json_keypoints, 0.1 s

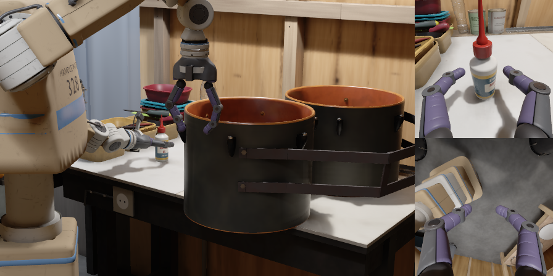R 345 13 293, 0 0 -100, 91 -42 0, 39, tips 0 -28 146, 0 28 147. L 329 763 62, 69 68 -25, 71 -71 0, 63, tips 0 40 146, 0 -40 146. Camera 170 -1391 628, 14 96 -25, 99 -14 1
{"right": {"points": [344.8, 13.0, 413.2, 318.1, 25.1, 293.1, 372.0, 0.0, 293.3], "thumb": [0.0, -28.2, 145.8], "index": [0.0, 27.8, 146.7]}, "left": {"points": [246.6, 681.6, 93.0, 358.3, 733.9, 62.6, 299.6, 792.9, 62.4], "thumb": [0.0, 40.3, 145.9], "index": [0.0, -39.5, 146.3]}}

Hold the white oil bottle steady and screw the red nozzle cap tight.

{"right": {"points": [344.7, 13.2, 413.1, 317.7, 25.5, 293.0, 372.3, 0.1, 293.3], "thumb": [0.0, -29.0, 146.0], "index": [0.0, 28.3, 147.0]}, "left": {"points": [246.4, 681.6, 93.0, 354.6, 737.4, 62.5, 302.7, 789.4, 62.3], "thumb": [0.0, 35.3, 145.9], "index": [0.0, -34.5, 146.3]}}
